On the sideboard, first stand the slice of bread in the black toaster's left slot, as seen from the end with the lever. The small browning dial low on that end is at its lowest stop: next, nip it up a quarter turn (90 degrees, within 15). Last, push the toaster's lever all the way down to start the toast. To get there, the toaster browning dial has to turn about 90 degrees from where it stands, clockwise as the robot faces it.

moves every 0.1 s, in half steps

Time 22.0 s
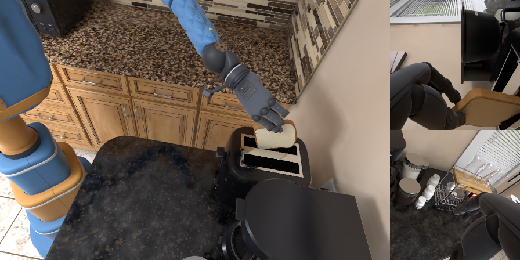C552 R428571287500600500559500419096t517487622i529606623m506607625r482607621e350522260 L559607336583554483497533594000t517467624i524445625m506456573r487459565e480567431

L500540500501500516500
L500542500501500516500
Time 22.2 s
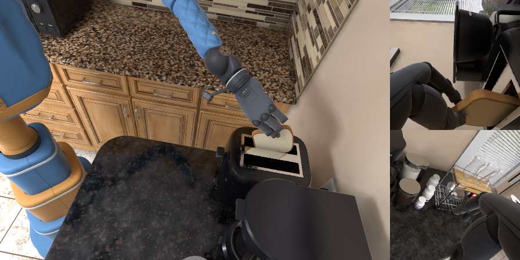C552 R428571287500600500559500419096t517487622i529606623m506607625r482607621e350522260 L559612336579559484495533594000t517467624i524445625m506456573r487459565e481568430

L500542500503500517500
L500536500502500514500
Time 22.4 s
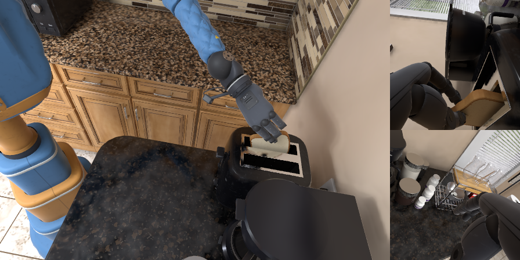C552 R428571287500600500559500419096t517487622i529606623m506607625r482607621e350522260 L559617336575564484493531595000t517467624i524445625m506456573r487459565e482567427

L500528500501500512500
L497516501
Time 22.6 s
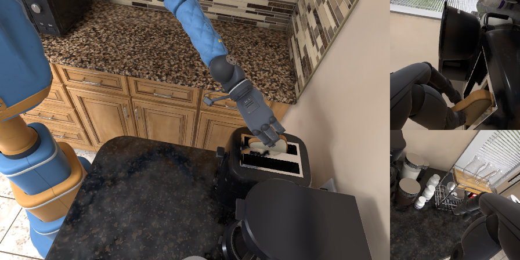C552 R428571287500600500559500419096t517487622i529606623m506607625r482607621e350522260 L560621336572568484492530595000t517467624i524445625m506456573r487459565e482567426

L496500503501500503500
hold
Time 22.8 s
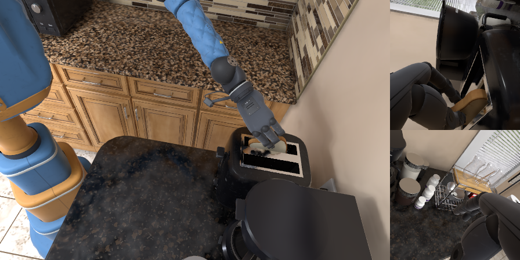C552 R428571287500600500559500419096t517487622i529606623m506607625r482607621e350522260 L560622336571569485492530595000t517467624i524445625m506456573r487459565e483567425

hold
hold
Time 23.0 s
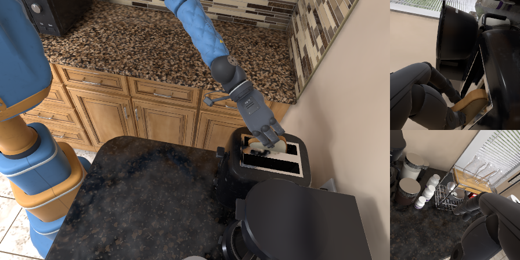C552 R428571287500600500559500419096t517487622i529606623m506607625r482607621e350522260 L560622336571569485492530595000t517467624i524445625m506456573r487459565e483567425

hold
hold
